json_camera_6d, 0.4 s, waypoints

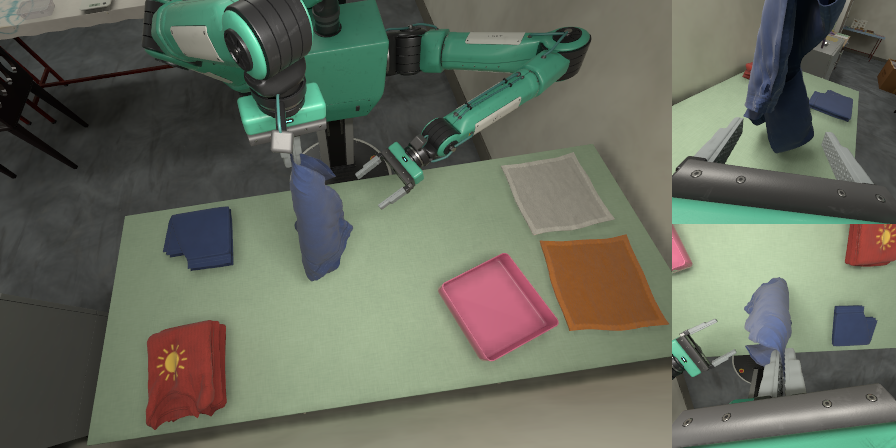R -75 -111 504, -2 43 90, -95 27 -15, 4. L 91 -90 767, -79 59 15, -51 -78 38, 96. Base. Camera 947, -6 -40 -91
{"right": {"position": [-0.075, -0.111, 0.504], "rotation": [0.306, 0.863, -0.402, -0.952, 0.268, -0.149], "gripper": 0.004}, "left": {"position": [0.091, -0.090, 0.767], "rotation": [-0.342, -0.221, -0.913, -0.506, -0.776, 0.377], "gripper": 0.096}, "base": [0.000, 0.000, 0.000]}

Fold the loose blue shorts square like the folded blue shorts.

{"right": {"position": [-0.074, -0.111, 0.504], "rotation": [0.305, 0.863, -0.401, -0.952, 0.267, -0.149], "gripper": 0.007}, "left": {"position": [0.081, -0.047, 0.762], "rotation": [-0.357, -0.286, -0.889, -0.306, -0.863, 0.401], "gripper": 0.109}, "base": [0.000, 0.000, 0.000]}
